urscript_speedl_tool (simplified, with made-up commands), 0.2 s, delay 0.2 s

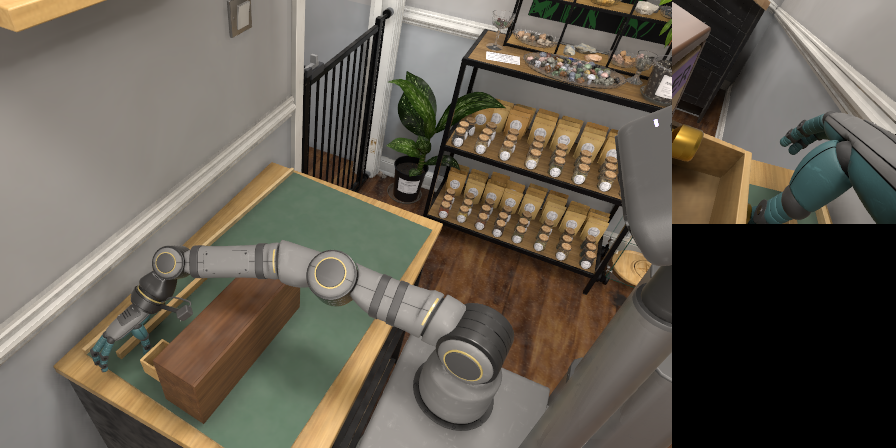R -355 869 529, -7 97 -22, -81 -19 -56, 67, tips 11 0 105, 18 80 105, 4 80 105. Base. Camera 939, 5 68 74, 100 -7 0

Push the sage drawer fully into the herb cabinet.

speedl(in_tool([0.000, 0.000, 0.000, 0.00, 0.00, 0.00]), a=5)
rq_move(32)
set_thumb([0.000, 0.000, 0.000])
set_index([0.000, 0.000, 0.000])
set_middle([0.000, 0.000, 0.000])
set_base([0.000, 0.000, 0.00])
